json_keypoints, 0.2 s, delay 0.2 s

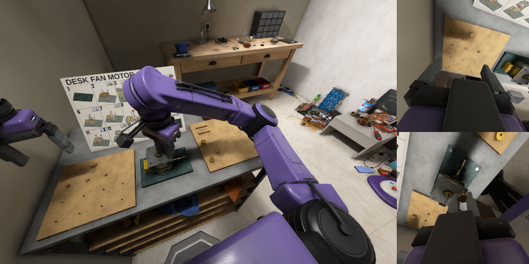R 392 -35 133, 0 0 -100, -78 -62 0, 20. L 478 269 177, 0 0 -100, 0 -100 0, 94. Base. Head -23 46. Camera 125 -31 477, 64 -27 -72, -39 -92 0
{"right": {"points": [392.2, -35.5, 252.5, 407.9, -22.9, 132.5, 376.3, -48.0, 132.6]}, "left": {"points": [478.5, 269.4, 297.4, 478.5, 212.3, 177.5, 478.5, 326.3, 177.4]}, "base": [0.0, 0.0, 0.000], "head": [-0.401, 0.801]}

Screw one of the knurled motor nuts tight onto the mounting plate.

{"right": {"points": [392.1, -35.7, 246.3, 399.9, -29.1, 126.3, 384.3, -41.7, 126.3]}, "left": {"points": [478.2, 269.3, 297.6, 478.2, 212.2, 177.6, 478.2, 326.2, 177.5]}, "base": [-0.2, 0.2, 0.000]}
